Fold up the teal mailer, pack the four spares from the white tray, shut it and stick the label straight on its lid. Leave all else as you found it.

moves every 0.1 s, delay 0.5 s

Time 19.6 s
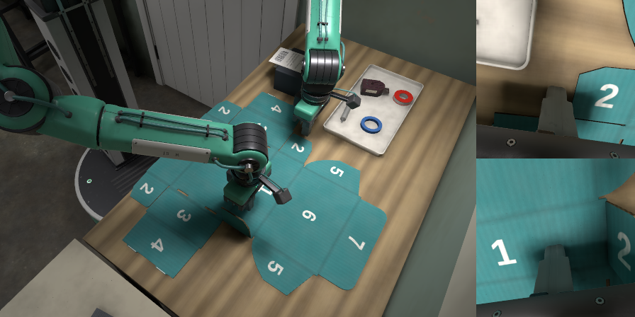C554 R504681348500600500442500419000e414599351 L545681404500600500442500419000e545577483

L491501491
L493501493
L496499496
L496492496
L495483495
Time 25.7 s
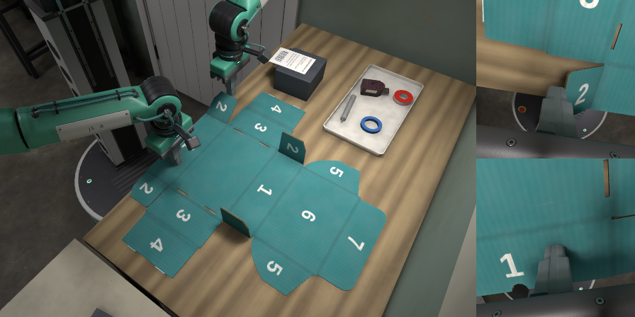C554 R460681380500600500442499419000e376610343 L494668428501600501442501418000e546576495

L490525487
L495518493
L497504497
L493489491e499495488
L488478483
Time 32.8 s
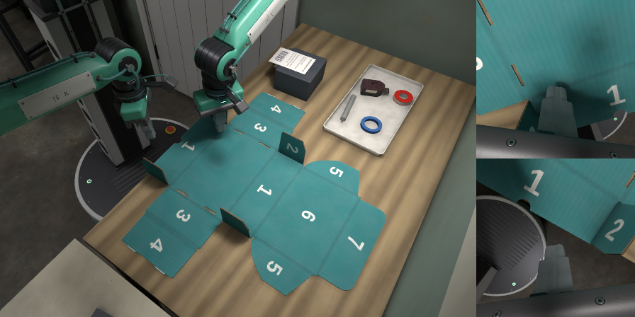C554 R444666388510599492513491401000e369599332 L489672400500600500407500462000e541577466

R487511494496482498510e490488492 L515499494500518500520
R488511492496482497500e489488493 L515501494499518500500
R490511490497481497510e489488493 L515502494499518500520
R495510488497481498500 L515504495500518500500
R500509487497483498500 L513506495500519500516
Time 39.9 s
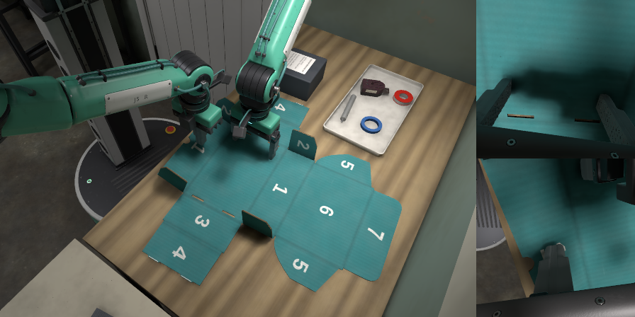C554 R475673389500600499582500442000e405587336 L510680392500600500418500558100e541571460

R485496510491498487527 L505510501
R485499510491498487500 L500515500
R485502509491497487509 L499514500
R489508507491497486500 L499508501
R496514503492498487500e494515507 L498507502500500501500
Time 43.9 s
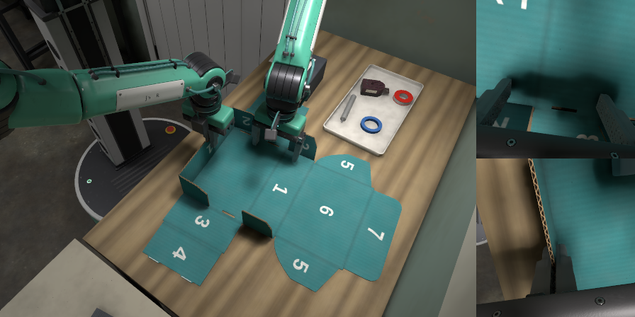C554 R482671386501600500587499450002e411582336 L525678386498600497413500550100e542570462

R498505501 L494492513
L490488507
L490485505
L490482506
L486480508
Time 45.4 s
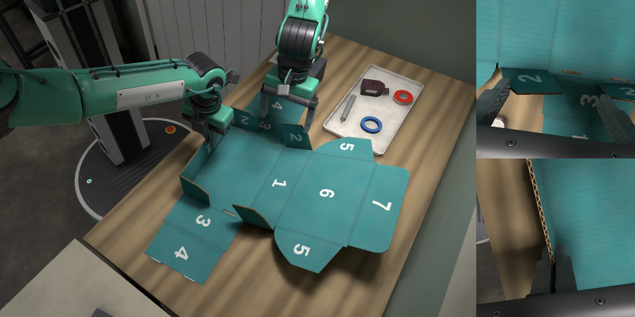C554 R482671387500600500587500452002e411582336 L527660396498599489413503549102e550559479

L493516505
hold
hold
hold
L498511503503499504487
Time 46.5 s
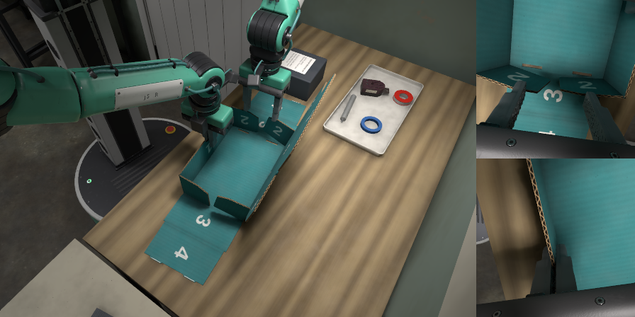C554 R482671387501600500587499451002e411582337 L514661403497599489413502549059e550560481

hold
hold
R499505499500502500531
hold
hold
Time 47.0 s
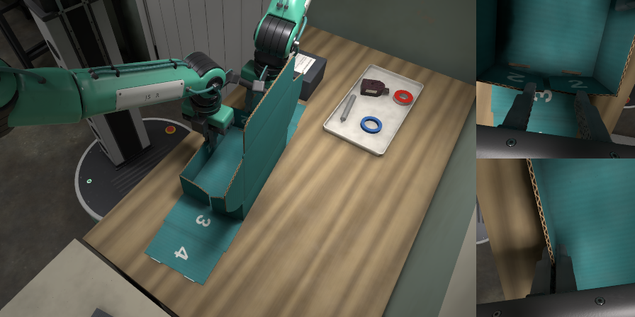C554 R482671387500600500587500451002e411582337 L512663404486599495413490548046e550562481

R500499501
R500495501
R499476499
R498457494
R494455482501503500500
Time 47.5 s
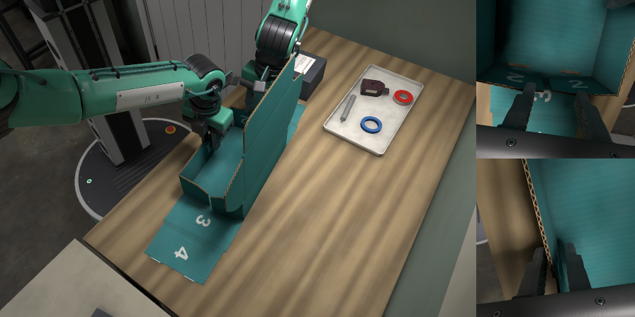C554 R482673386500600500587500450032e411582337 L512663404486599495413490548046e550562481

R490465470502507501500e481477479
R489478464504512502500
R490487465506516502497
R490493465506518502500
R490496464506518502492
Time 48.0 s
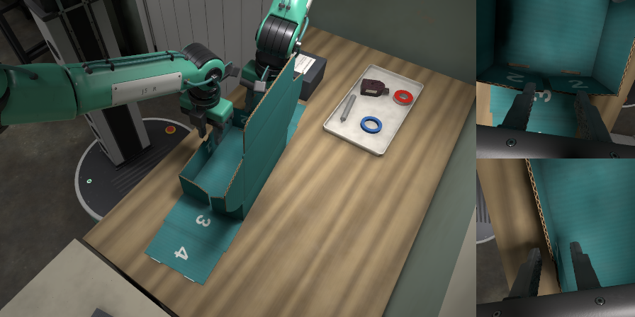C554 R482663385500600500587500450033e410578334 L512663404485599495413489548046e550562481

R490497465506518501500
R490498465506518501494
R489499465507518502500 L499508504
R490499464507518502494e481499495 L501508506
R491500464506518502500e482499496 L502508508
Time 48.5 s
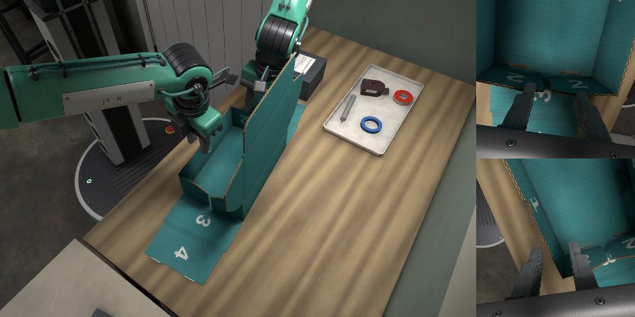C554 R477652368499600508572507431030e396571324 L512663404485599495413489548046e550562481

R491500465506518501496e483499496 L502508509
R490501466506518502500 L502508510
R491500465506517502493 L502508509
R491502465506517502500 L501508507
R491503465506518501500 L499507505
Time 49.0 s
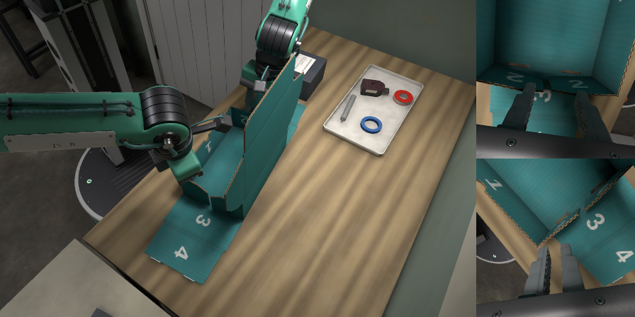C554 R471651348500598521544518412012e383571320 L512663404485599495413490548046e550561482

R491504464506518501500
R491504464506518502500
R491507466506518502500
R492510467506518502500
R494517472506518502500
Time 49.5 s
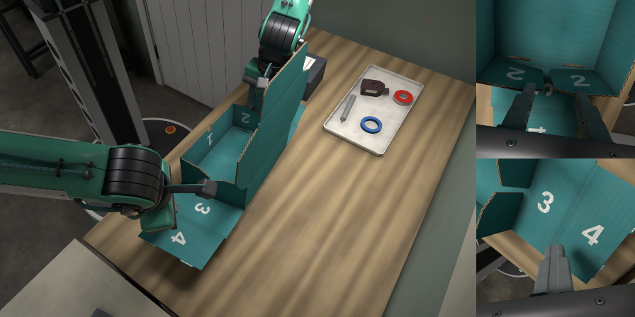C554 R467651329506595531513530405000e374571318 L514663407485599495413490548047e550561484

R497525479505518501500e511512505
R501535490504515501500
R503539500503511501500
R502527504502506501500
R501509502
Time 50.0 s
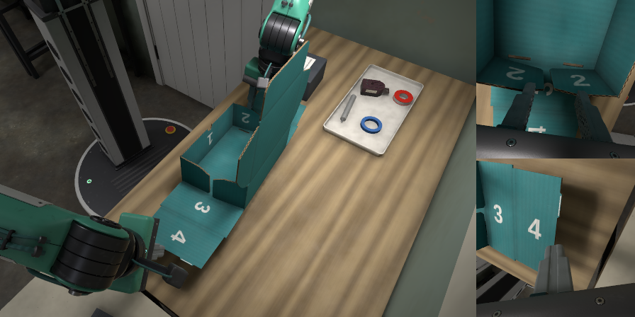C554 R462655309515591539479541411000e371574319 L514663407485599495413490548047e550561484

hold
hold
hold
hold
R500498502
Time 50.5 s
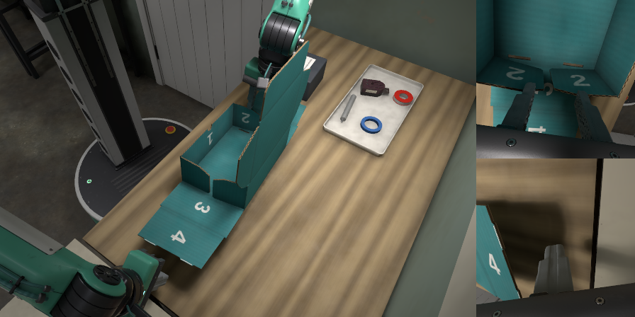C554 R462671304522588541458547422000e376583323 L514663407485599495413489548047e550561484

hold
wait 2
R505494510
R510489519
R512489522
R511490522
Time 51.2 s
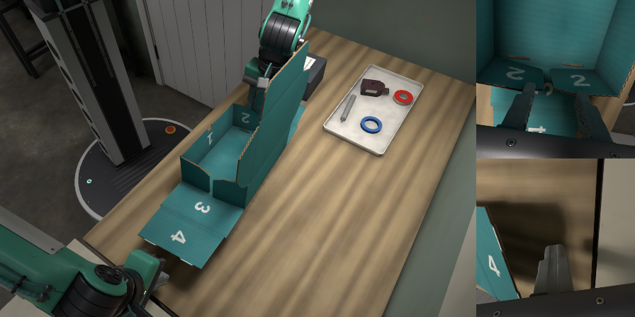C554 R462672304522588541458547422000e376583323 L514663407485599495413489548047e550561484

R511486523497500501500 L497506501
R512480523495500502500e502486494 L496506499
R513477526493500504500 L495507497
R513477525491500505500 L496508497
R512479524490499506500 L496508497
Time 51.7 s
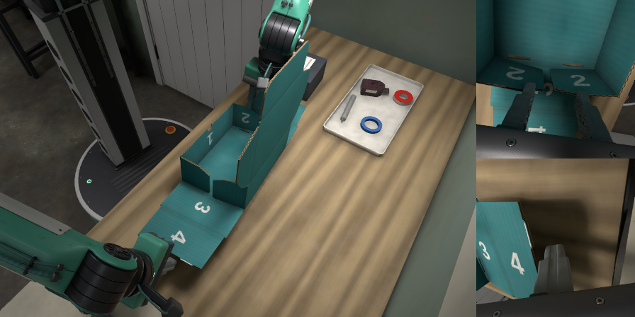C554 R466669310522588541458547422000e375582323 L514663407485599495413489548047e550561484

R512481522488499507500 L496508497
R511484521486500508500 Le498502491
R512486522486500508515
R513489525487500507500 L499508502
R514493527490500506534e532490506
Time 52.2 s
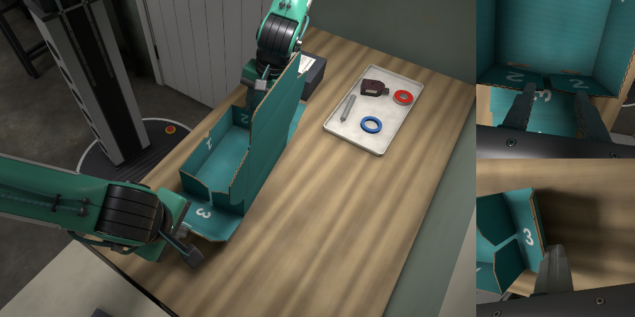C554 R472658323516594529455533417000e375575320 L512663405485599495413489548046e550561482

R515499529493500504500
R516503529496500502517
R515510529
R513516526500500500518
R508519516499500497500
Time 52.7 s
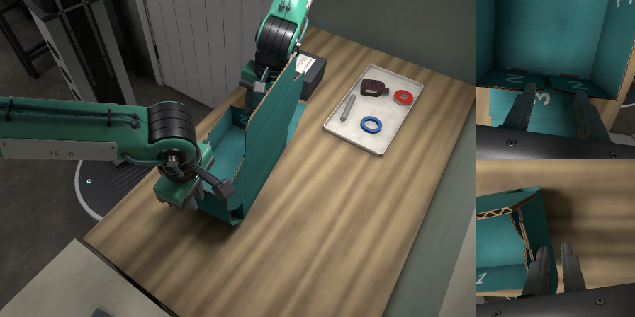C554 R479650335503600505453506412024e387566320 L512663404485599496413488548045e550561480

R503517506497500494504
R501517503495500491500
R501517503494500489500e492508500
R501517504494500488500
R501517504494500488490
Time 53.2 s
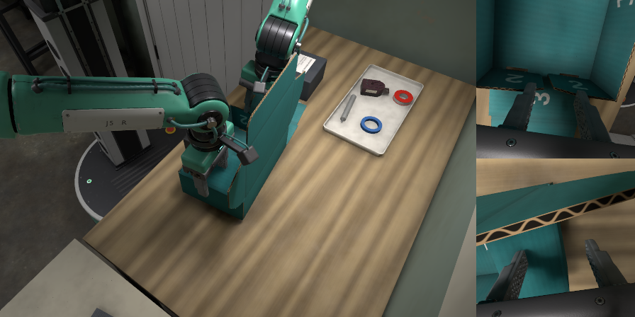C554 R486655349501600499453500412067e400568325 L512663404484599496413488548045e550561480

R500518503493500488500
R500518501493500488488
R499517499494500490500
R497519497496499492482
R496517493497500494500e492510502
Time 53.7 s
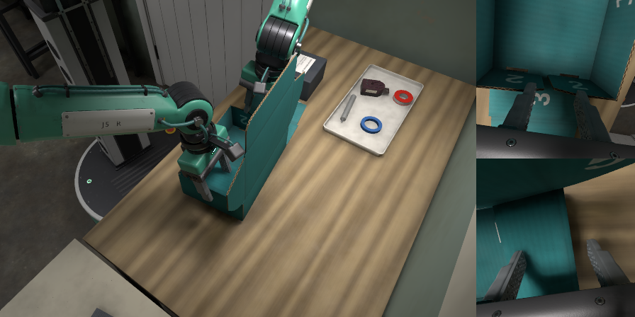C554 R487664351520597489452500412071e397573325 L512663403484599496413488548045e549561480

R496517495498500496500
R496510493499500498500
R496502494500500499488
R496499492
R495498491499500501490 L499508502501500500500
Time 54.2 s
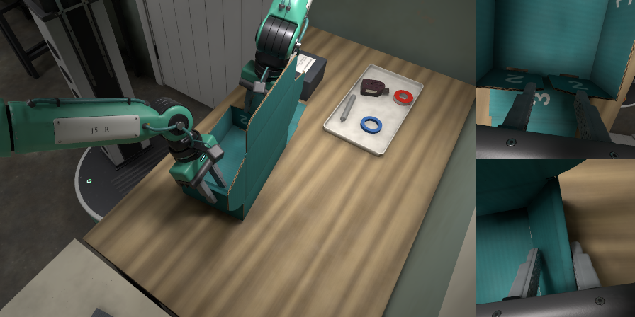C554 R487672350538590479453500412033e390581326 L512663403485599496413488548046e549561480

R496498492499500501490
R498498494498500501490 L499509502
R498498496498500501490
R499499497498500501491
R499499498499500501492
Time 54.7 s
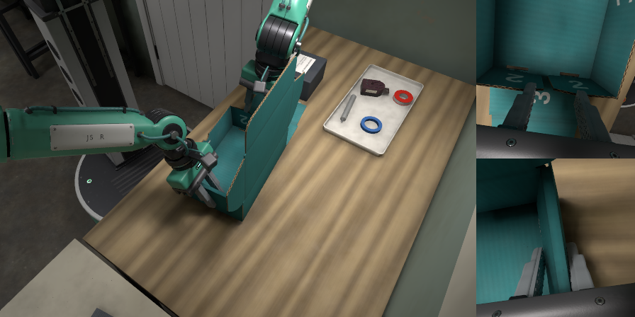C554 R486676349541589479453501412025e388584327 L512663404485599495413489548046e550561480

R499499498499500501493
R500499499499500500494
R500499500499500500495
R500499500499500500495
R501499500500500500495
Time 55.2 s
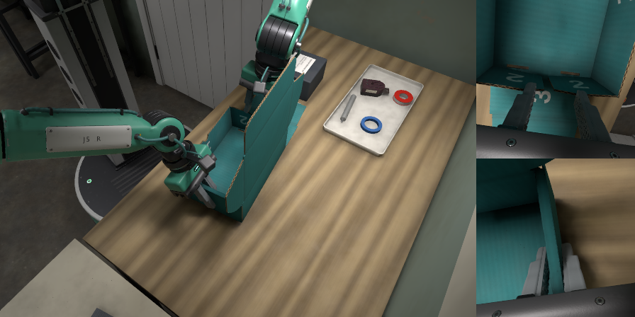C554 R485676347540589479453501412014e387583326 L512663403485599495413489549046e550561480

hold
hold
R500506501500500500506
R500513501
R500520501
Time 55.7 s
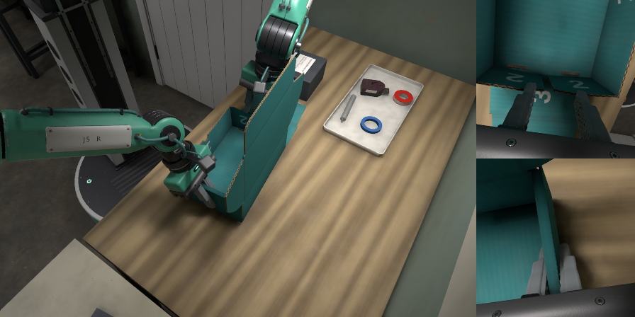C554 R485676347540589478452499412009e387583326 L512663403485599496413489549045e550561480

R500523501501500500506
R499520501
R500517501
hold
R501515501
R501509501e500504502
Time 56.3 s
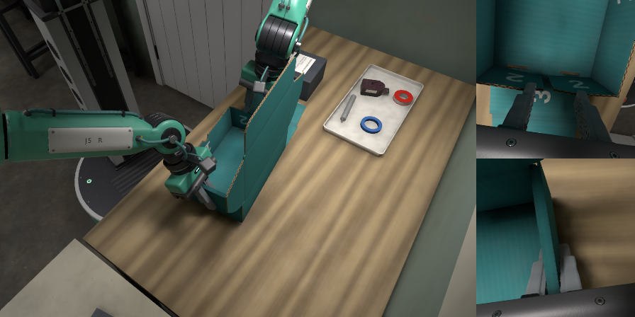C554 R485677347540589478453499412009e387584327 L512663403485599495413489549046e549561480

R501502501
R501501501
R501501501
hold
hold
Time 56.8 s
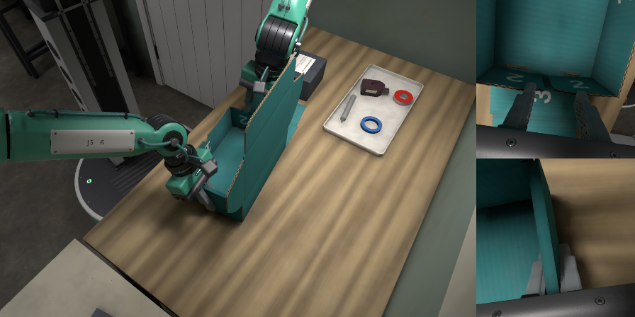C554 R485679347538590479452499412009e388585327 L512663403485599495413489549045e549561480

R501501501499500498490 L502491505501497502500
L506475508501494503500
L507473507501489503500
L506483508501485504496
L506491510500483505500
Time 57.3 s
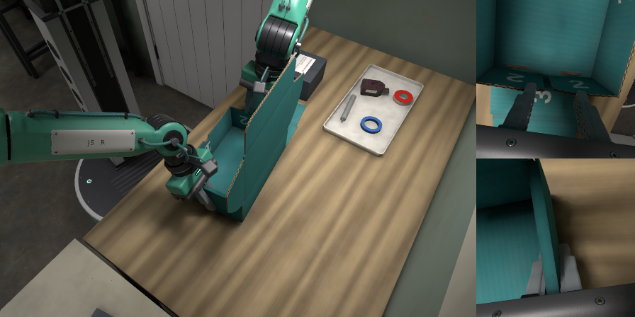C554 R485679347538590479452499412009e388584327 L512663403485599495413489549045e550561480

L507494511500482506492
L507495511500482505500
R498502499500500498500 L507496511500482505492e501497519
R494502491501500497500 L507497511500482505500
R488502481502500497500 L508498511500482505492
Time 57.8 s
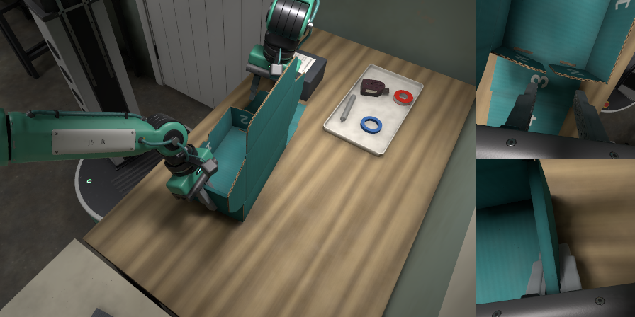C554 R485678347539590478453499412009e388584327 L515654407480598493406483531042e551557488

R485502475503500497500 L507499511500482505500
R485501474503500496500 L507500511500482505492
R485501474503500496500e483492493 L507502511500482505500
R486501475503500497500 L507505510500483505496
R486502475503499497500 L505508508500483505500
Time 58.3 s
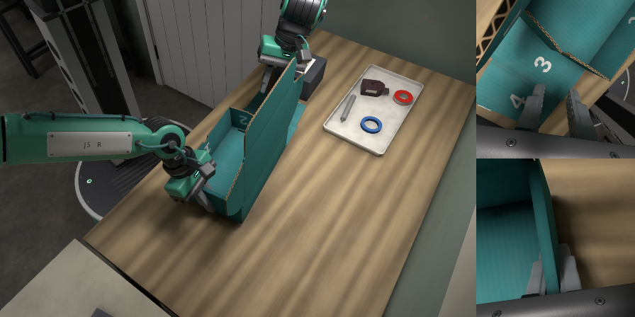C554 R484678345540590480452501412009e386584326 L520652413475596485403474498019e552556500

R485502476503500497500 L504511506500482505495
R485501475503500497500 L503513503500482505500
R486501476503500497500 L500514500500482505500
R491501484501500497500 L499514498500482505500e499506498
R496501495 L499514497500482505500
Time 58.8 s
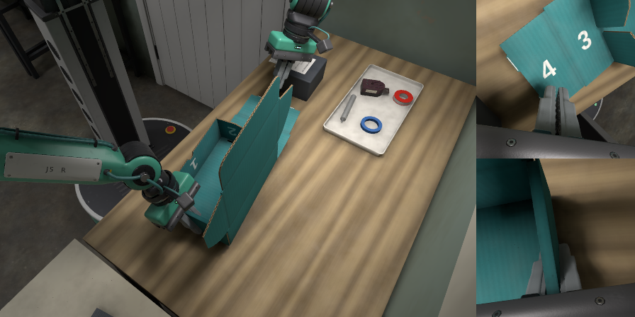C554 R477678331543589486452509413009e377579322 L524653419472593476412465467003e551556512

L499514497500482505500
L498515497500483505500
L498518496500484504500
L497519496500485504500
L497512497500491502500
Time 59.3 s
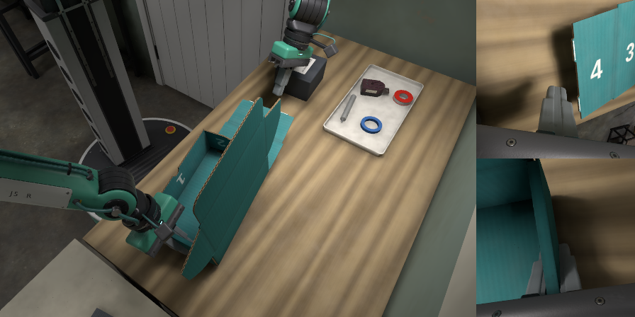C554 R472678321546588491453515413009e370575319 L525661420473590466433457440000e549560516

hold
hold
L499499501500500500500
hold
L499500499
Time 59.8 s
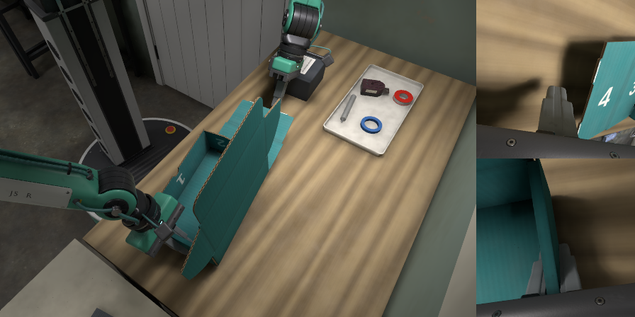C554 R472678321546588490453515413009e370575319 L525670418477588459457453423000e548566514

L496500492
L493500484
L491499481
L490496481501499500500e502502479
R498503500497499500500 L490486482502499499500
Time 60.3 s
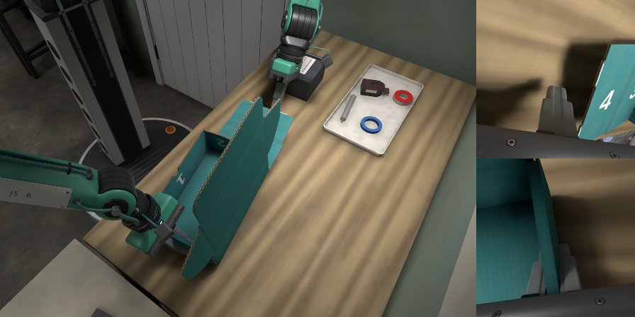C554 R472678321546588490453515413009e370575319 L525671418477588459458453423000e548566514

R498504501495499502500 L489476481504500497500
R500505504494499502500 L486472479506500496500
R501505504495499501500 L486473477507500496500
R501506504495499500500e506506503 L486475477509500495500
R501506504495499500500 L487477478511500494500
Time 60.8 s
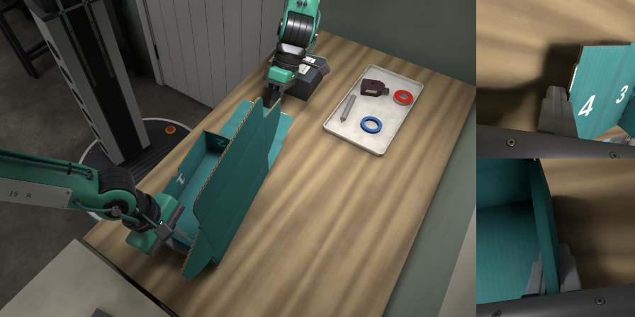C554 R471678321545589490453514413009e370575319 L521670409478589460458454422000e548568507

L487481478514501492500e498488448
R500506503 L487484478516501491513e494487441
L486487476515500492500e490490442
L484490474513500493530
R500506503499500497500 L483496472509500495500
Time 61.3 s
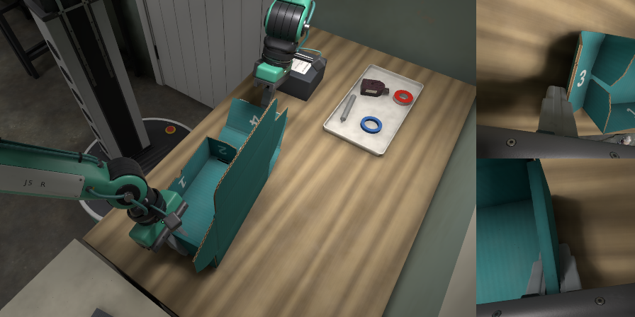C554 R471678321538590480452501412009e373576320 L515656398485595472455468416000e550564495

L482502470505500497518
L483512471
L485515474500500499519
L490517484498500497500e487509480
L495517494496500494504
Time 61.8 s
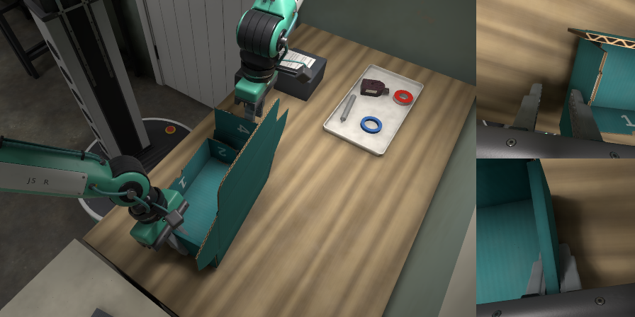C554 R471678321538590479453499412009e374576320 L508649385498600497452496412033e547558466

L498517498495500491500
L498517498494500490497
L498518498494500488500
L498518498493500487492
L498517499493501488500
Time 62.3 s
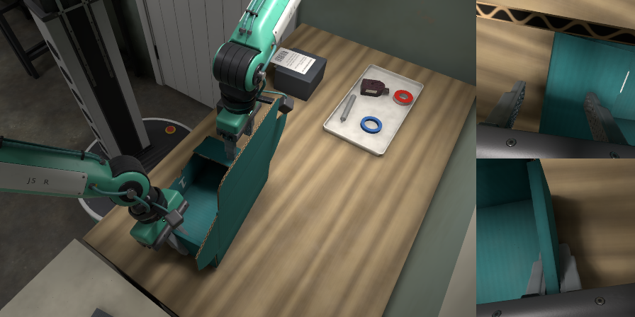C554 R471678321538590479453499412009e374576320 L501656372503600499453500412072e538563449

L499517500494500489488e490510491
L500517502495500490500e490510491
L502517504496500491482
L504516507497500494500
L503515507497501497500
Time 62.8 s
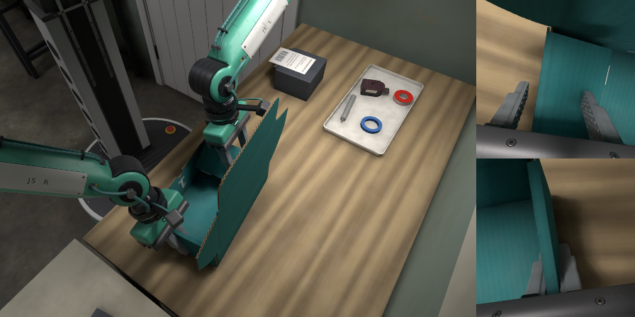C554 R471678321538590479453499412009e374576320 L500665370524596487453500412062e534567445

L505510508499500498500
L504503508500500499489
L505501509
L506501510502500500490
L506500508502499500490
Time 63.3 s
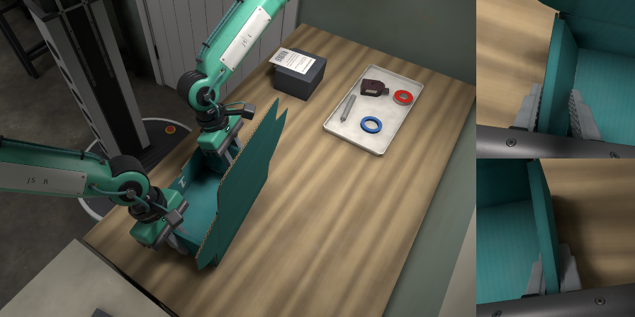C554 R471678321538590479453499412009e374576320 L501674372539590479453500412032e530573442

L505500506502499499490
L504501505502500499490
L504501504502500499492
L503501503502500499493
L503501503502500499494
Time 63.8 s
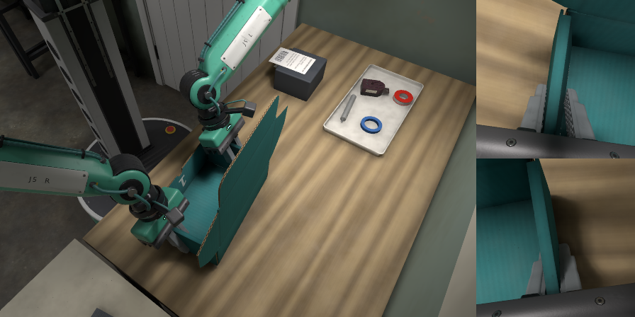C554 R472678322538590479453500412009e374576320 L502675374539589477452498412021e531574445

L502501502501500499495
L502501502501500499495
L502501502501500500495
hold
L502501502500500500500
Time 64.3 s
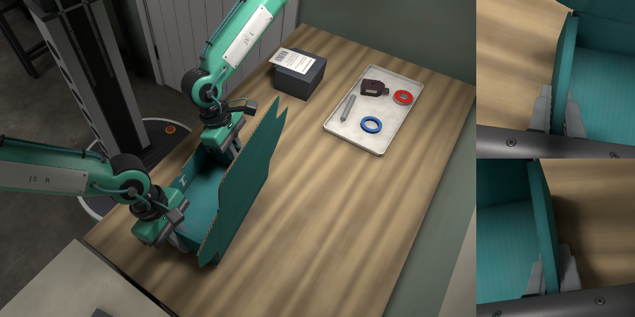C554 R472678322538590479453500412009e374576320 L502674375539589478452499412010e532574445

Le500498499
hold
hold
L502508501499501500506
L501515501
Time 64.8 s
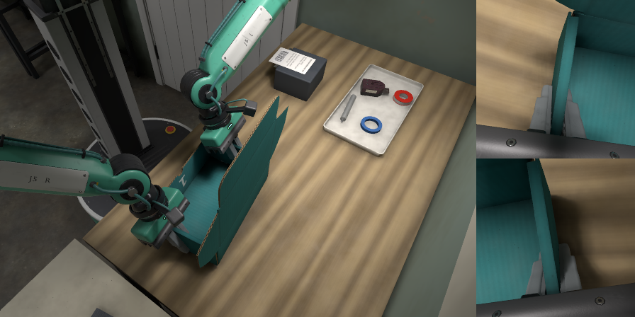C554 R472678322538590479453500412009e374576320 L502674375540589479453500412009e531574445

L501521502500500501506
L501522502500501501500
L502518501
hold
hold
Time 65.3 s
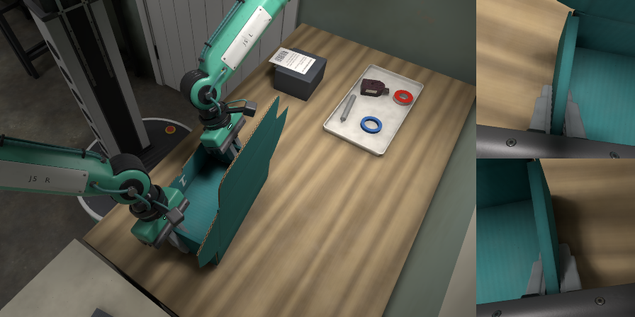C554 R472678322538590479453500412009e374576320 L502675375541589479453501412010e531574444

hold
L504508501e498503498
L504502501e500499499
L503501500
L503501500
